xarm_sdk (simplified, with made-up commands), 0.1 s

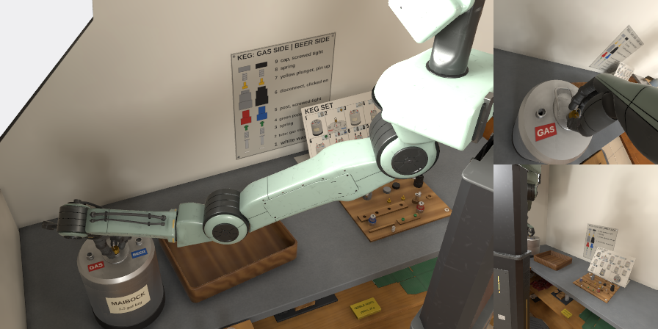R 682 334 1035, 0 0 -100, 36 -93 0, 17, tips 19 37 149, 31 73 149, 7 73 149, -14 51 68. Base. Camera -234 819 2115, 51 -58 -64, -76 -64 -3
arm.set_servo_cartesian([682.3, 333.8, 1034.8, -180.0, 0.0, 21.0])
arm.set_gripper_position(125)
arm.move_thumb(18.5, 37.2, 148.9)
arm.move_index(31.1, 72.9, 149.3)
arm.move_middle(7.3, 73.4, 149.2)
arm.move_ring(-13.7, 51.4, 67.8)
base.move(0.0, 0.0, 0.0)

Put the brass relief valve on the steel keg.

arm.set_servo_cartesian([682.1, 333.5, 1034.6, -180.0, 0.0, 30.1])
arm.set_gripper_position(178)
arm.move_thumb(18.3, 33.3, 147.8)
arm.move_index(31.1, 75.9, 149.3)
arm.move_middle(7.3, 76.5, 149.2)
arm.move_ring(-13.6, 50.5, 68.3)
base.move(0.2, 0.0, 0.0)
